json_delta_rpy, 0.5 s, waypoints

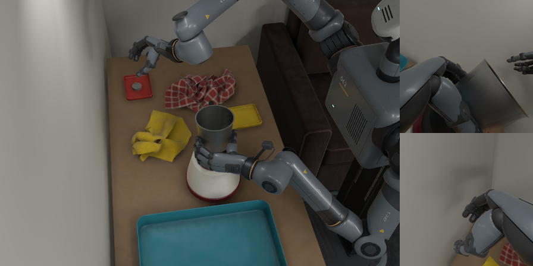R 699 -257 357, 68 -4 -74, 7 -99 12, 48, tips 17 14 123, 26 79 124, 6 79 124, -13 40 66. L 532 -37 230, 13 -98 -14, -99 -13 3, 90, tips 16 24 117, 27 -83 125, 6 -82 126, -16 -83 121. Camera 768 745 1241, -16 -62 -77, -97 24 1

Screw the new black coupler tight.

{"right": {"position": {"x": -0.9, "y": 0.1, "z": 0.5}, "rotation": {"roll": -0.4, "pitch": -0.2, "yaw": 0.0}, "thumb": {"thumb_x": 0.0, "thumb_y": 0.3, "thumb_z": 0.0}, "index": {"index_x": -0.3, "index_y": -0.1, "index_z": 0.0}, "middle": {"middle_x": 0.0, "middle_y": -0.1, "middle_z": 0.0}, "ring": {"ring_x": -0.2, "ring_y": 0.1, "ring_z": -0.7}}, "left": {"position": {"x": -1.1, "y": 1.0, "z": -2.9}, "rotation": {"roll": -0.1, "pitch": 0.2, "yaw": 0.0}, "grip": 0.78, "thumb": {"thumb_x": 0.1, "thumb_y": -23.4, "thumb_z": 7.7}, "index": {"index_x": -2.0, "index_y": 26.0, "index_z": -5.0}, "middle": {"middle_x": 0.0, "middle_y": 16.2, "middle_z": -4.0}, "ring": {"ring_x": -1.0, "ring_y": 6.1, "ring_z": -0.6}}}
